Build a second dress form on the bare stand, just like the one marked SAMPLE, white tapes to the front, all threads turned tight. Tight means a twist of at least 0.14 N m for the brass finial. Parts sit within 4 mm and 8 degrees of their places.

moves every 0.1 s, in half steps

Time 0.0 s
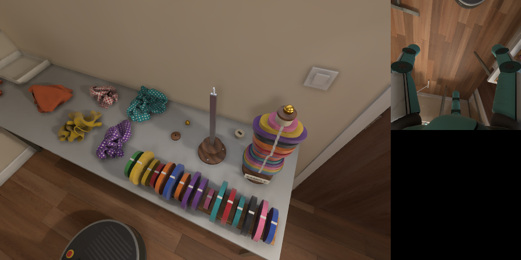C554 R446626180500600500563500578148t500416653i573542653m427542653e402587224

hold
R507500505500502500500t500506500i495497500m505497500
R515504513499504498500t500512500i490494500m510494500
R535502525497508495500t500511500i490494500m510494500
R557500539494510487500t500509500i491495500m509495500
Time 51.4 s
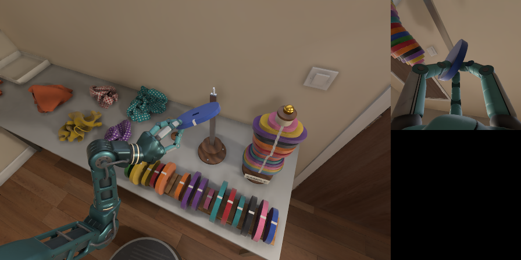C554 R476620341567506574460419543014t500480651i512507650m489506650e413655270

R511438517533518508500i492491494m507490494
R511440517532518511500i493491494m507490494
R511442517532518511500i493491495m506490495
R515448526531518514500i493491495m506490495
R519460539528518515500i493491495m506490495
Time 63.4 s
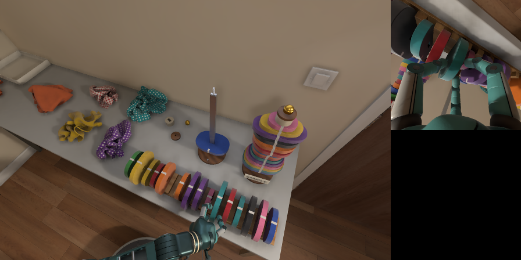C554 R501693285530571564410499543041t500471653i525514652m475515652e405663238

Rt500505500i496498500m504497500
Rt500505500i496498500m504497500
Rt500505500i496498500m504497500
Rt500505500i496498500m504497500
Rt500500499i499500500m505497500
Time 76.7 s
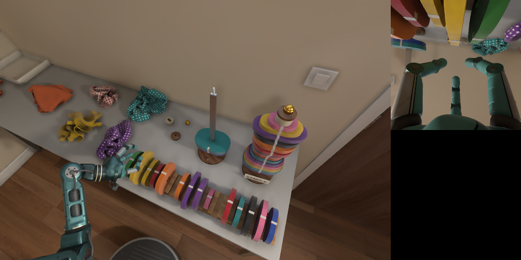C554 R422674344542548577428466561043t500470652i526515653m474515652e396662249

R459522440471478492500
R463522438471478490500
R472524443471478490500
R480526450471478490500
R490528461474480488500
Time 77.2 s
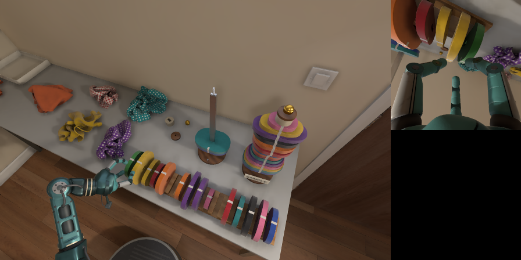C554 R413680329533564570415487551043t500470652i526515653m474515652e398663238

R495528471477484489500
R500524482483488493500
R502514490488492495500
R500508496
hold
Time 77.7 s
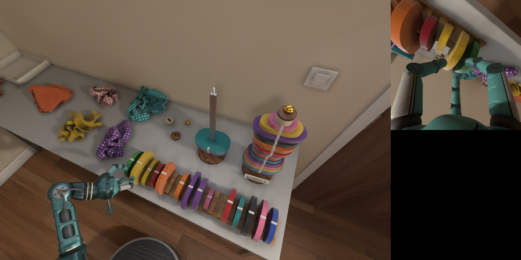C554 R412686324530571564410500543043t500470652i526515653m474515652e399663235

R500500500
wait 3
R501504502
R503510505
R504520509
R505526511
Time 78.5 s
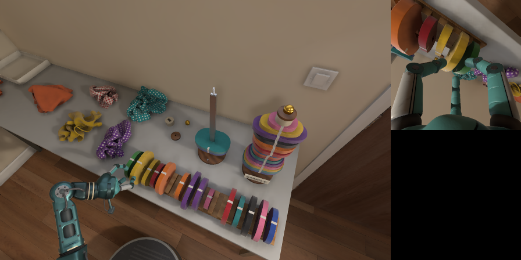C554 R412687325531571564410499544043t500470652i526515653m474515652e399663235

R506528513
R505528511
R504522509
R503514505
hold
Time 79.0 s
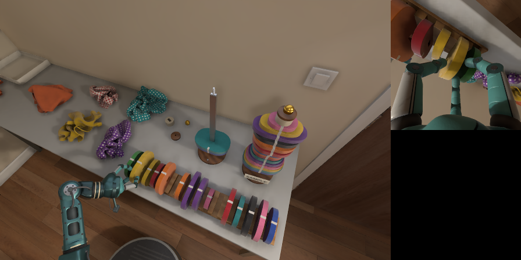C554 R414694328531571564410499544043t500470652i526515653m474515652e398663236

hold
R500500500
hold
Rt500503500i497498500m502499500
Rt500505500i495497500m504498500
hold
Rt500505500i495497500m504498500
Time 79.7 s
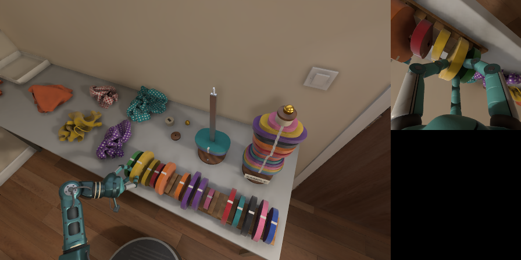C554 R414694328531571564410499544035t500475652i522513653m477513652e398663236

Rt500505500i495497500m504498500
Rt500505500i495497500m504498500
Rt500499500i498499500m504497500
Ri500500499m505497500
Rm505497499
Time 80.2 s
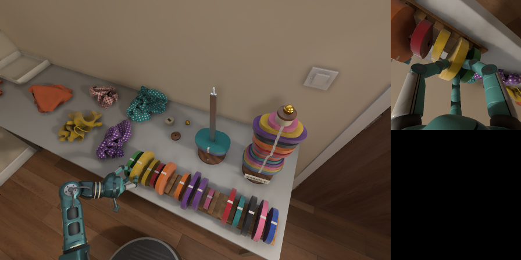C554 R414694328531571564410499544028t500476653i519511653m481511653e398663236

Rm505497500
Rt500505498i495497498m504497498
Rt500511496i488493495m511494494
Rt500516494i482489491m517490489
Rt500516493i483490491m518490489
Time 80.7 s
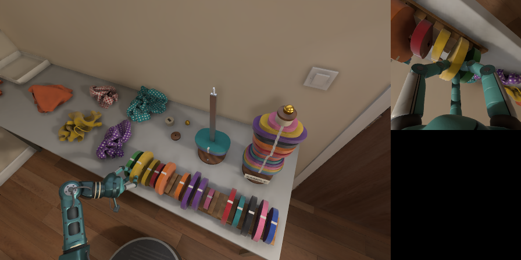C554 R414694328531571564410500544019t500478652i514508650m486508651e398663236

R500498500i486492492
R500492500t500516493i488493493m513492493
R501482502i490494494m511493493
R502468504503500501500m511493493
R504454509503502501500
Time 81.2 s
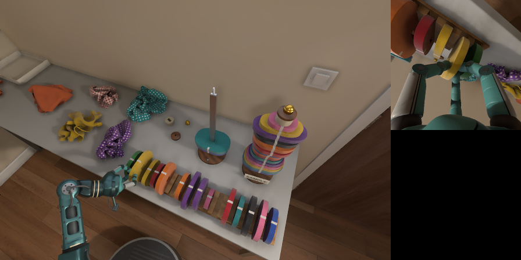C554 R414691328530571564410499544013t500480652i511506649m489506650e398663237

R513444518510506502500i490494494m511492493
R525440532515510504500t500513494i488493493m513492492
R535442549524514504500
R544446563529518504500
R549448567531522505500
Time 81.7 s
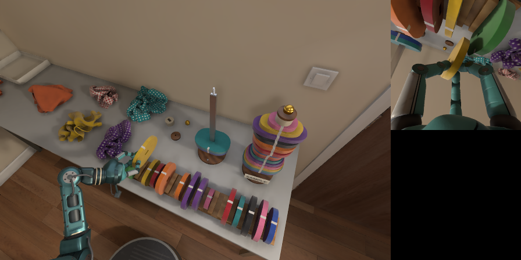C554 R423675340536560572416487553013t500479652i510506649m490506650e397662246

R549446567532524506500
R544442563533522508500
R539440557534522510500
R535438548532522511500
R534436541532522511500
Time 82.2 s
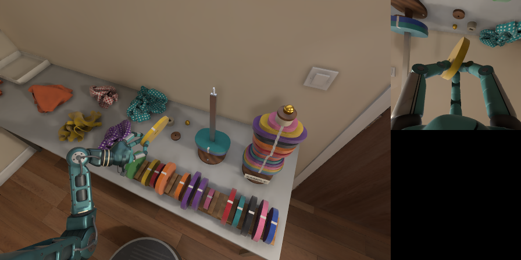C554 R433659355547542578430464562013t500479652i510506649m490506650e397660261

R536432538532522511500
R537430535533522513500
R538428532531522514500
R538428528530522512500
R541428524532522511500
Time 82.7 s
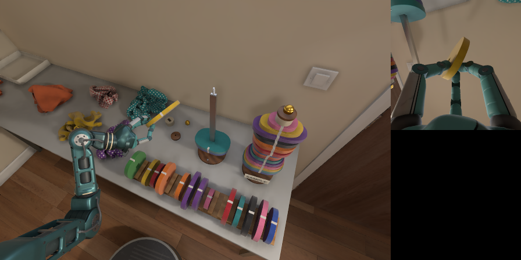C554 R444641363559526577447440560012t500479652i510506649m490506650e399654274

R542428522532520511500
R545426518532520511500
R544424516532522511500
R546424511532522511500
R545422509532522511500
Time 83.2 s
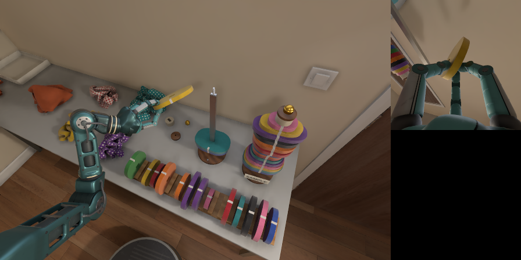C554 R454623367570512571463422550012t500479652i510506649m490506650e403647286

R546422504532520511500
R545422500534520510500
R549426496532522511500
R549432496532522511500
R555446498530522512500
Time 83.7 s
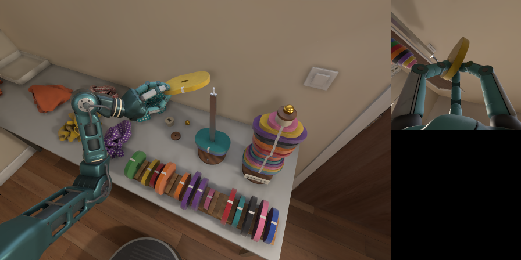C554 R467604367582501558480407531012t500479652i510506649m490506650e409637297

R557462499530522512500
R563482502529524513500
R567496505527524514500
R564502508523524515500
R557504508520520514500
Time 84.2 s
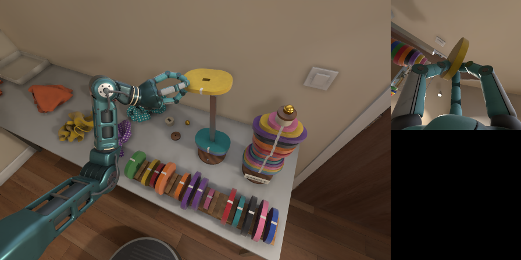C554 R485599367593500537497400508012t500479652i510506649m490506650e417629302

R542502504516514510500
R528502502512510505500
hold
hold
R500498500
hold
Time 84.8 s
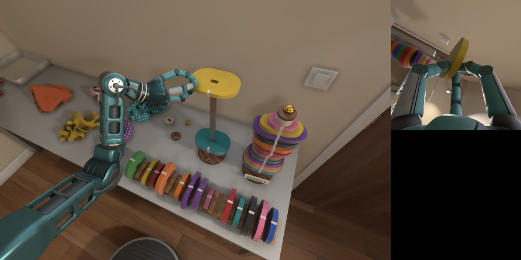C554 R490600367595502532501400501012t500479652i510506649m490506650e420626303

hold
R498504501
R497508499498502501500
R497518499
R497526499
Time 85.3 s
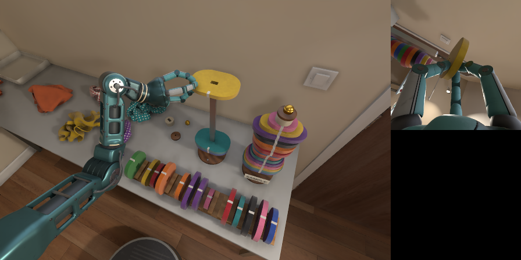C554 R490601367595502531502400502012t500479652i510506649m490506650e420627303

R498536501
R500540500
R500538500
R499536498
R499526498
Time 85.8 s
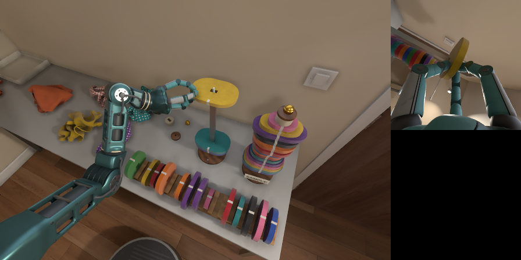C554 R490611368595502531502400502012t500479652i510506649m490506650e419631300

R499520498
hold
hold
hold
R500500500501500502500t500511496i491495495m509495495
Rt500504498i497498498m503498498
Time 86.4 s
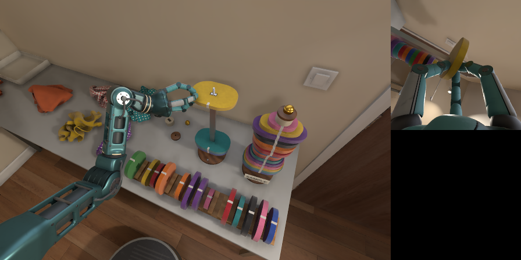C554 R490614367595503531502400502012t500479652i510506649m490506650e418633299

Rt500499500i501500500m499500500
R500498500t500499500i501501500m499501500
Rt500499500i501501500m499501500
Rt500499500i502501500m498501500
R500500500t500496499i507504500m493504500
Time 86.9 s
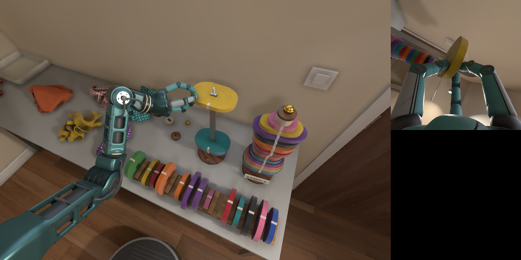C554 R489614367595503531503400501019t500475652i512507650m488507650e419633299

Rt500489499i516509501m484509501
Rt500488500i517510502m485509502
Rt500493500i510506502
Rt500499501m496502501
R500504500i500500501
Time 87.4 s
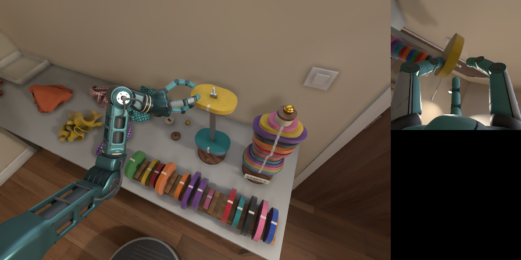C554 R490614367595503531503400501051t500463652i528516652m472516652e419633299

R500512500
R500530500t500502500
R500548500t500501500
R500570500
R500584500
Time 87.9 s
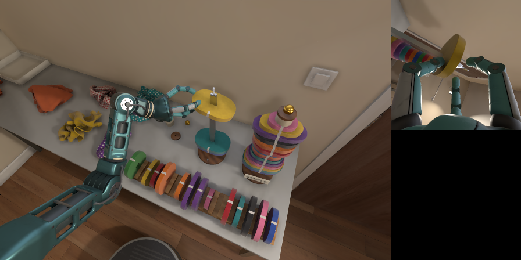C554 R490623368595503531503400501050t500465653i528516652m472516652e417636296

R499596498
R499600498
R497602499t500500499
R497600499500500500500
R497602499
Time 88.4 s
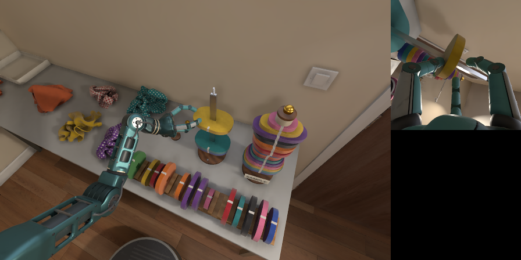C554 R489648367595503530502400501050t500465652i528516652m472516652e415643289

R500602500
R500600500
R497596499
R491582495
R484562495
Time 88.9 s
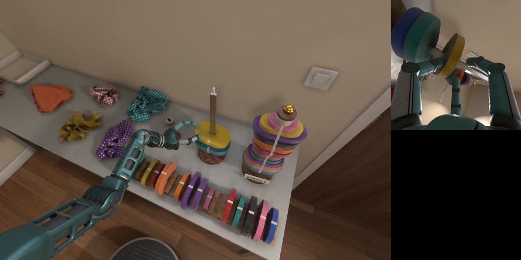C554 R489673367595502530502400501050t500465652i528516652m472516652e414644287

R474538493
R466518490t500501500
R469504491
R479500493
R489500496t500502500
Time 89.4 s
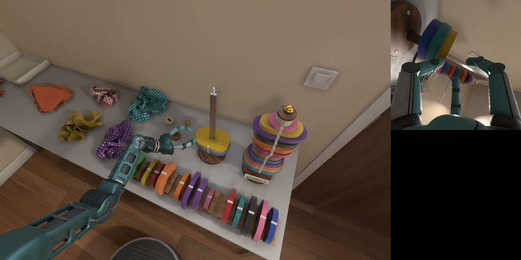C554 R482678365595503531503400501050t500465652i528516652m472516652e411647285

Rt500503500
hold
hold
R499488494497496499500t500501500i498499500m502499500
R496478487494492496500t500502500i497498499m503498499
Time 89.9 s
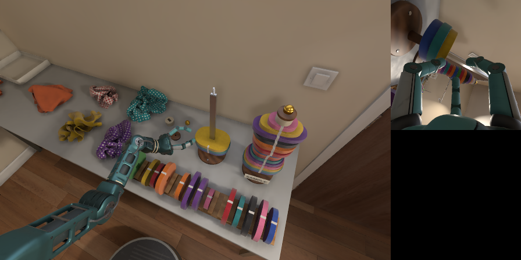C554 R481678365595503531503400501048t500468652i528516652m472516652e411648284

R495462476488488495500t500509498i488493496m512493496
R498452468483482493500t500501500i498499500m501499500
R511452468476478492500t500507498i491495497m509495497
R526464472471476492500t500497501i505503502m495503502
R546480480471476494500
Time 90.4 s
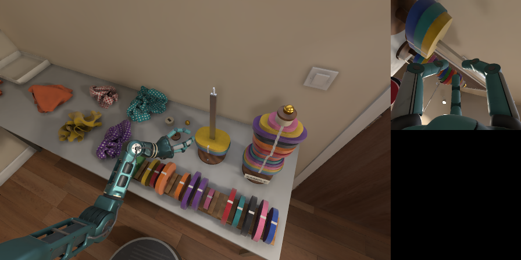C554 R483667358589505546495402519031t500474651i519511650m480511650e410654273

R559496484469478495500
R564504484469478495500t500498501
R563506483469476495500
R560506477469476495500
R560506473469476495500
